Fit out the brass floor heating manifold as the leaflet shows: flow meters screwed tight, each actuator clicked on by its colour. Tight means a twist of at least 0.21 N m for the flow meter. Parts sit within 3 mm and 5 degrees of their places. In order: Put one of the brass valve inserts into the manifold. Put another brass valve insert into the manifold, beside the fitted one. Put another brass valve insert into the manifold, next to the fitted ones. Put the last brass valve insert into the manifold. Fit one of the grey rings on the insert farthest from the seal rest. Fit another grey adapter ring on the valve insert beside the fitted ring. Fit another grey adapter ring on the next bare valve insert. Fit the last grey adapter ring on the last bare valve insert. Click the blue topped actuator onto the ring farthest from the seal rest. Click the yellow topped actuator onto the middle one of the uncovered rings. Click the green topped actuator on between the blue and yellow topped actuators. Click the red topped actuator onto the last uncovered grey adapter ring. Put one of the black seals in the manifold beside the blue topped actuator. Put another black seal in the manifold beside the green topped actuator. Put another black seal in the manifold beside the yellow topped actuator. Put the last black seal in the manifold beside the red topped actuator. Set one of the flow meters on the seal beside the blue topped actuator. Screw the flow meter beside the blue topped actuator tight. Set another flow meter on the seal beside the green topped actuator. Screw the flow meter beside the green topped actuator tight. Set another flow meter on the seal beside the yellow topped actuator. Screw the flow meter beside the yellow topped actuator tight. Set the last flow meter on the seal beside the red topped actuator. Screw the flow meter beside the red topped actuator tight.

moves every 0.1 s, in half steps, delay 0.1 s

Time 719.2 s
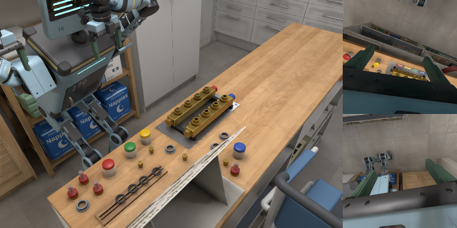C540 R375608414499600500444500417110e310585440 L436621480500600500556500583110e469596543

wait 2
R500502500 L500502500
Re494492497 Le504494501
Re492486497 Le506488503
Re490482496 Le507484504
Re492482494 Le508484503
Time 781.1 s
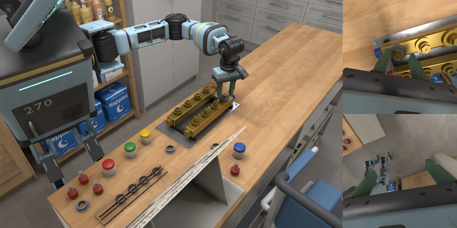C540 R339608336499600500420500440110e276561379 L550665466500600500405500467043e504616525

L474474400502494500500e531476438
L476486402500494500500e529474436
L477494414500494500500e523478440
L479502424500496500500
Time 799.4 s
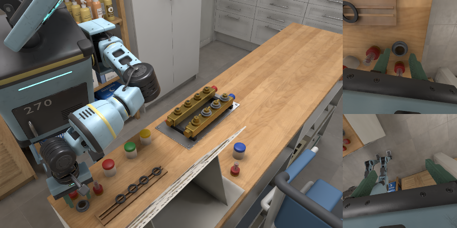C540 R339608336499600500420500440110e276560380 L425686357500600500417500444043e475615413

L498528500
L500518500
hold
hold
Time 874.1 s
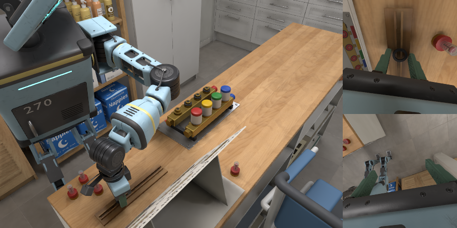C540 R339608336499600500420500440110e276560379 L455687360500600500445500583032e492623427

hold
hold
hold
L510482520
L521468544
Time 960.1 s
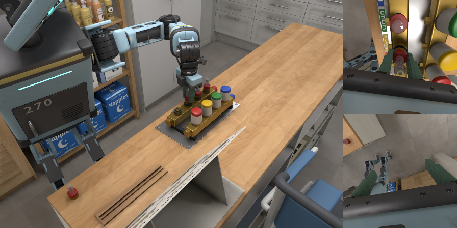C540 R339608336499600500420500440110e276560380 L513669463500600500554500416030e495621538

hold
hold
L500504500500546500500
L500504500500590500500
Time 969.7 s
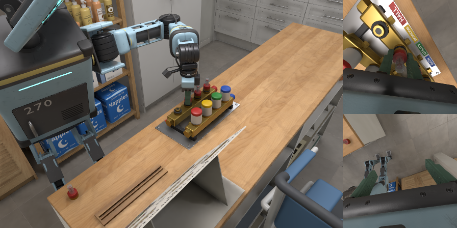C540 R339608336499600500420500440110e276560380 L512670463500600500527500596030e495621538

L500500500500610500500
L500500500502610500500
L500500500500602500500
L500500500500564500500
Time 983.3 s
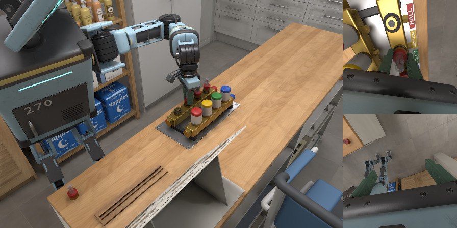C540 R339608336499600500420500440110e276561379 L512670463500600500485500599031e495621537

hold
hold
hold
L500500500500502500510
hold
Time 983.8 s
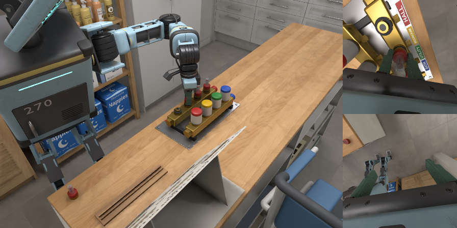C540 R339608336499600500420500440110e276561379 L512670463500600501489500599030e495621537

hold
hold
hold
hold
L500468500500492500500
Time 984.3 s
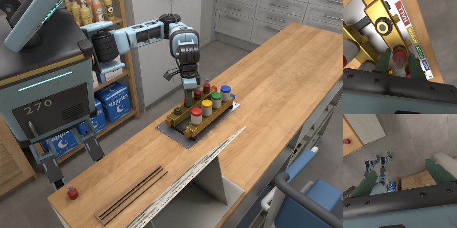C540 R339608336499600500420500440110e276561379 L512670463500600501490500599040e495621537

L498436498500482500500
L488430490500478500500
L476440478500478500500
L457460455500476500500
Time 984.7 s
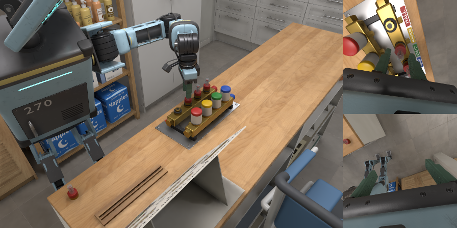C540 R339608336499600500420500440110e276561379 L510657461500600500475500597040e497618534

L437482435500472500500
L427498427500472500500e541468435
Re498496500 L425504425500472502500e539460427
L425506425500470502500e535456417
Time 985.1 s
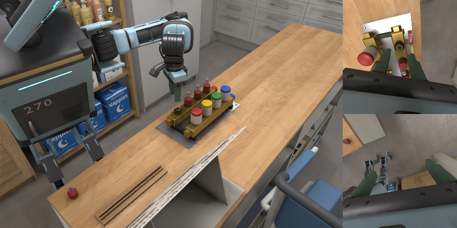C540 R339608336499600500420500440110e276560380 L495655446500600500456500590040e506612521

L425508427500470500500e533460407
L423508425500470500500e530462398
L423508425498470500500e520460390
L425506425498470500500e512458388
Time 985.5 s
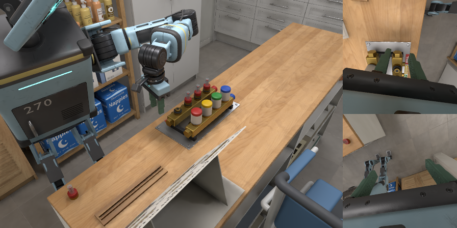C540 R339608336499600500420500440110e276560379 L479657430500600501437500578040e512603498

L425506425498470500500
L425506423498470502500
L425508423500470502500
L425508425500472500500e476472384
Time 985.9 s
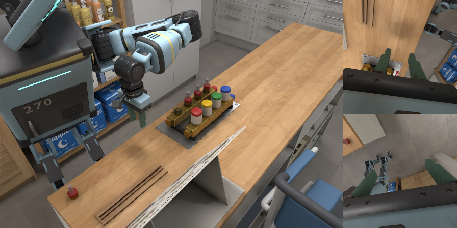C540 R339608336499600500420500440110e276560379 L463658413500600501421499562040e511596472

L425508425498472500500
L425506425498470500500
L425506425498470500500
L427508425498470500500e445488403
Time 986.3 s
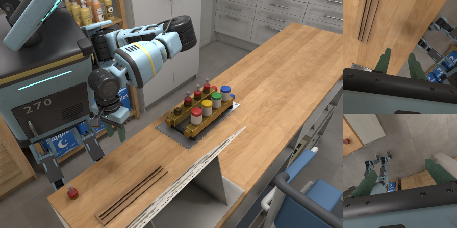C540 R339608336499600500420500440110e276560379 L446659397500600501410500543040e502592448

L427508425498470500500
L425506425498472500500
L425506425498472500500
L425508425498470500500
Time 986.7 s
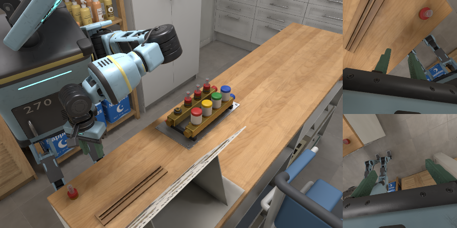C540 R339608336499600500420500440110e276560379 L430661381500600500403500522040e488591428

L429514429498470500500e425508431
L439526437498474500500e435512445
L453538449498478500500e445518455
L472546472498480500500
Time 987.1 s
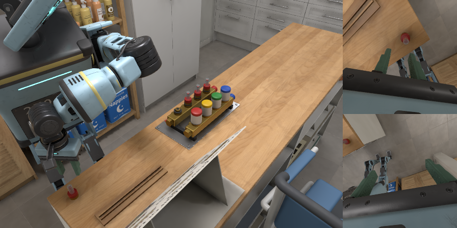C540 R339608336499600500420500440110e276560379 L416666367500600500400500503040e473594415

L492548490500484502500
L502530498498490500500
L502514500
L500504500500500500500
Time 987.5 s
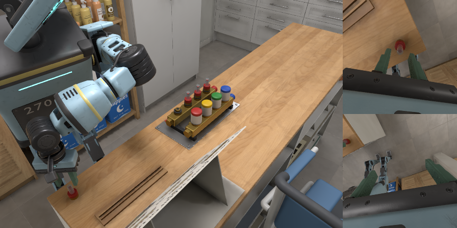C540 R339608336499600500420500440110e276561380 L415673366500600500400500494040e472598413

hold
hold
hold
L500522502500502500500
L500546502500504500500
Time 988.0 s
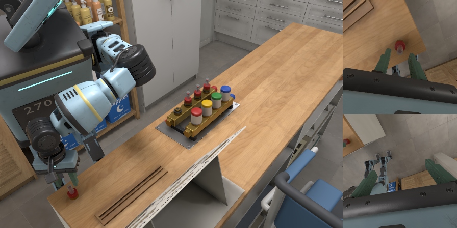C540 R339608336499600500420500440110e276561379 L415674366500600500400500494040e472599413

L500558502
L500556500
L500546500
L500532500
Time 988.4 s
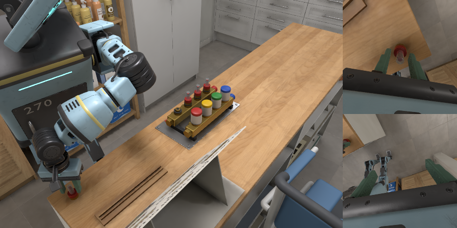C540 R339608336499600500420500440110e276561379 L415687366500600500400500496040e471606411

L500516500
hold
L500500500
L500500500500500500460
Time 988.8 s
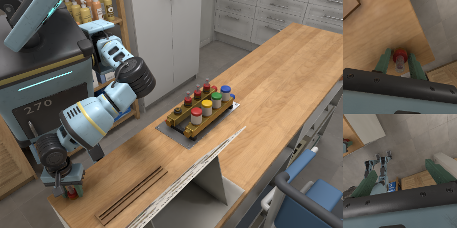C540 R339608336499600500420500440110e276561379 L415689366500600500400500496040e471607411

hold
hold
hold
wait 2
L514480514500488500500
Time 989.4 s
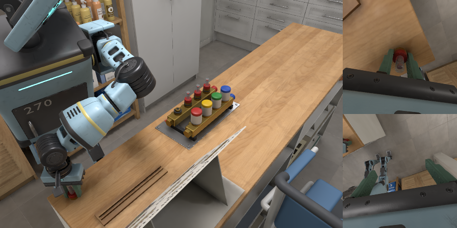C540 R339608336499600500420500440110e276561379 L415689366500600500400500496030e471607411

L530464528500476500500
L543462543498468500500
L553470553500466500500
L559476557502464500500
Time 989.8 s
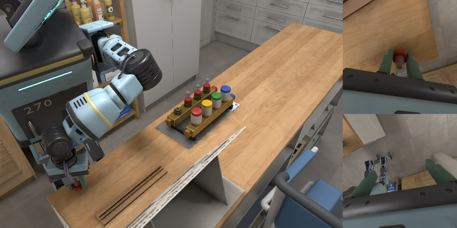C540 R339608336499600500420500440110e276561379 L424682375500600499403500475030e481600419

L559478559502464500500e553466557
L559480559500464500500
L559482559500464500500
L561486559502464500500
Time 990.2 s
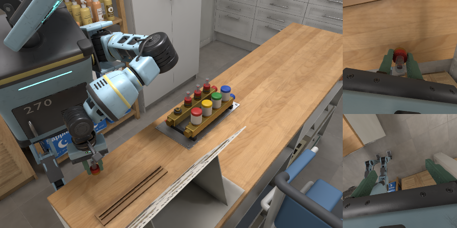C540 R339608336499600500420500440110e276560379 L435678386500600499412499452030e493594432

L561486557502464500500
L559488559502464500500
L559486559500466500500e539484581
L561486559500466498500
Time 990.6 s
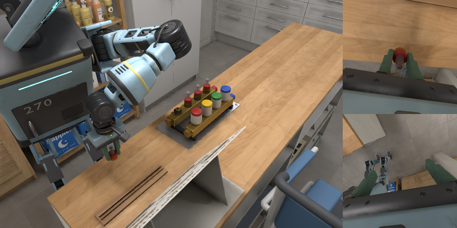C540 R339608336499600500420500440110e276561379 L448675399499600500428499430030e502591449

L561488559502464498500
L561488559502464500500
L559488559502464500500
L559488559500464500500e518502598
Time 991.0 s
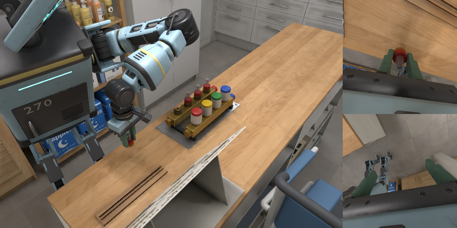C540 R339608336499600500420500440110e276561379 L463672413500600500452500412030e509592469

L561488559500464500500
L561486559502464500500
L559488559502464500500e508546602
L559488559500464498500e500546602
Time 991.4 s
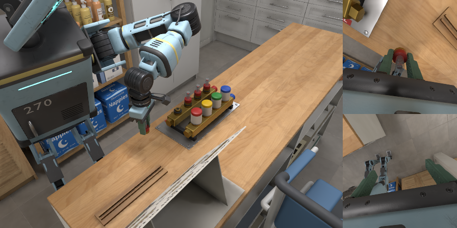C540 R339608336499600500420500440110e276560379 L476669426499600500478500402030e512597492

L561490561500466498500e490542600
L559488559500466500500e485550594
L559490559502464500500
L563490559502464498500
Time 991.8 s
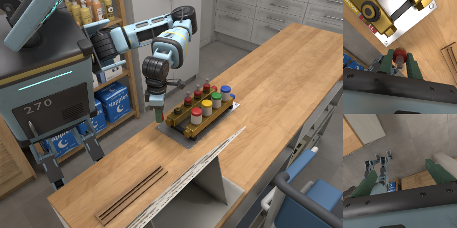C540 R339608336499600500420500440110e276561379 L489667439499600500505500400030e508607513

L561492557502464498500
L551496551500468500500
L541498541500474500500
L526500524502484498500
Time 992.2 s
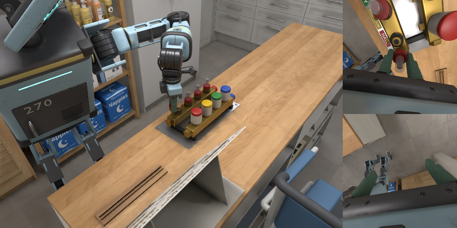C540 R339608336499600500420500440110e276561379 L500666450499600499528500404030e502616527

L512500508
L504500500500500500500
hold
hold
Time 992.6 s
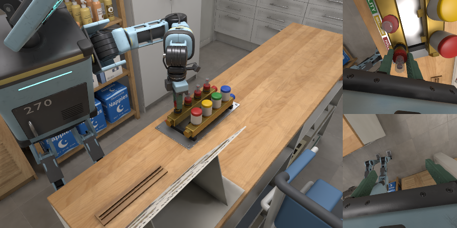C540 R339608336499600500420500440110e276561379 L502666451500600500531500405030e502617528

L498502500
L498506498
L500510498
L500512500
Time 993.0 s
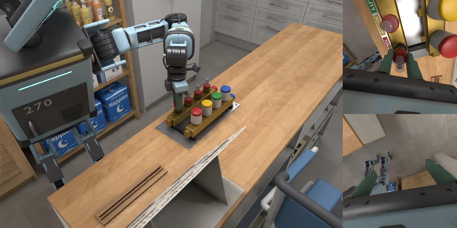C540 R339608336499600500420500440110e276561379 L501667451500600500531500405030e502617528

L500514500
L500514500
L500508500
hold
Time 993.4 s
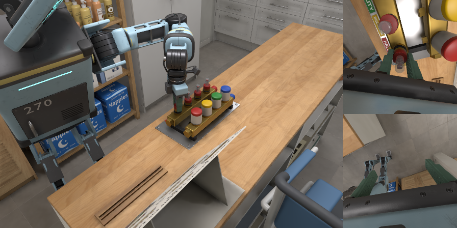C540 R339608336499600500420500440110e276560379 L501669451500600500531500405030e502617528

hold
L500504500500546500500
L500504500500590500500
L500504500500606500500
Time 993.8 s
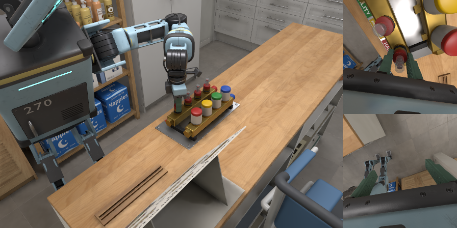C540 R339608336499600500420500440110e276561379 L501669451500600500499500400030e502617528

L500504500500610500500
L500504500500610500500
L500504500500610500500
L500504500500610502500
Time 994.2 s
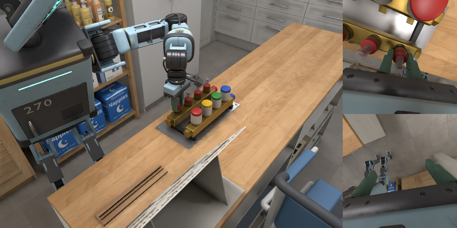C540 R339608336499600500420500440110e276561379 L502669451500600500427500432030e502617528

L500504500500610502500
L500504500500610500500
L500504500500608502500
L500504500500608502500
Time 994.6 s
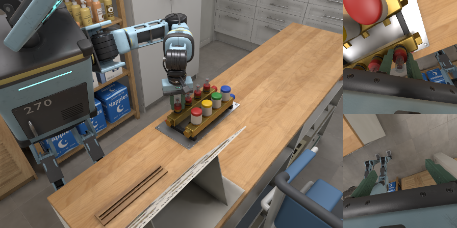C540 R339608336499600500420500440110e276561379 L502669451500600500400500506030e502617528

L500504500500610502500
L500504500500610502500
L500504500500610502500
L500504500502610502500
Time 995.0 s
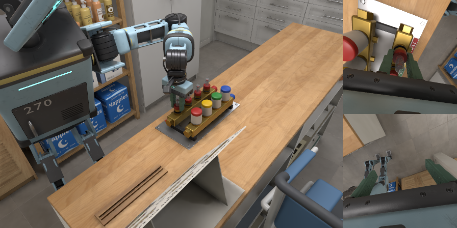C540 R339608336499600500420500440110e276561379 L502669451501600500443501582030e502617528

L500504500502610502500
L500504500502610502500
L500504500502610502500
L500504500502608502500
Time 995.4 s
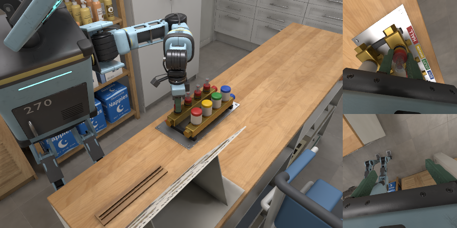C540 R339608336499600500420500440110e276561379 L502669451500600500521500598030e502617528

L500504500502608500500
L500504500502610500500
L500504500502610500500
L500504500502610500500
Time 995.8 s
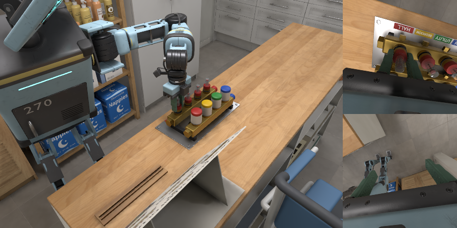C540 R339608336499600500420500440110e276561379 L502670451500600500579500561030e502617528

L500504500502602500500
L500502500500564500500
L500502500500524500500
hold
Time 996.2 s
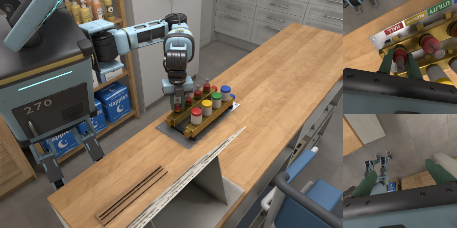C540 R339608336499600500420500440110e276561379 L502670451500600500599500517030e502617528

L500502500500502500500
hold
hold
L500504500500500500511
hold
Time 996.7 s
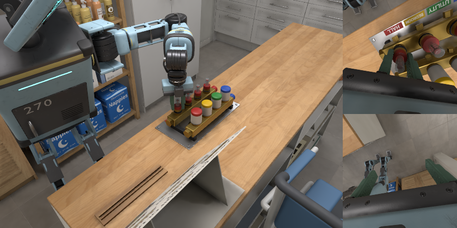C540 R339608336499600500420500440110e276561379 L502670451500600500599500516031e502617528

hold
hold
L500498500500492500500
L500498500500454500500
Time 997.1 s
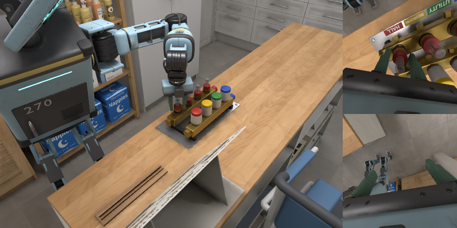C540 R339608336499600500420500440110e276561379 L502670451500600500599500517041e502617528

L500500500502414500500
L500500500502394500500
L500500500500392500500
L500500500500390498500
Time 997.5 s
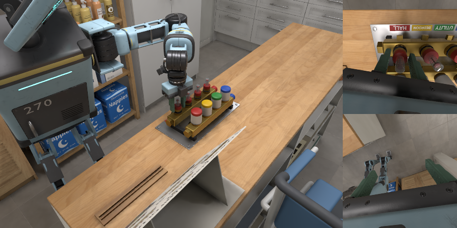C540 R339608336499600500420500440110e276561379 L502670451500600501569500572041e502617528

L500500500500390498500
L500500500500390500500
L500500500500390500500
L500500500500390500500
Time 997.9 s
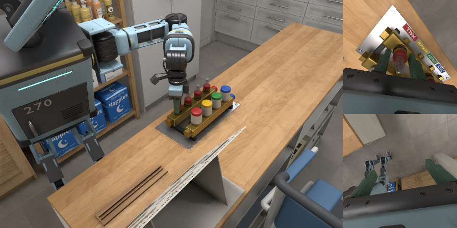C540 R339608336499600500420500440110e276561379 L502670451500600501494499600041e502617528

L500498500500390500500
L500498500500390498500
L500500500500390498500
L500500500500390500500
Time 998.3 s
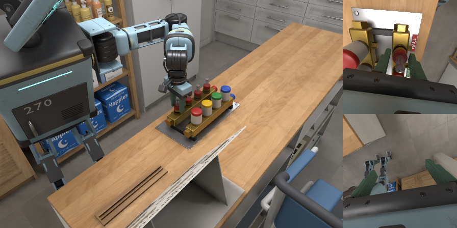C540 R339608336499600500420500440110e276561379 L502670451500600501417500555041e502617528

L500500500500392500500
L500500500500390500500
L500500500500390498500
L500500500500390498500
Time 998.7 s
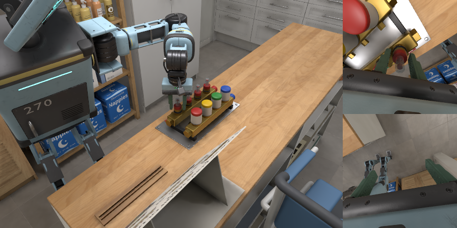C540 R339608336499600500420500440110e276561379 L502669451500600500401500487041e502617528

L500500500500390500500
L500498500500390500500
L500500500500390500500
L500500500500390500500
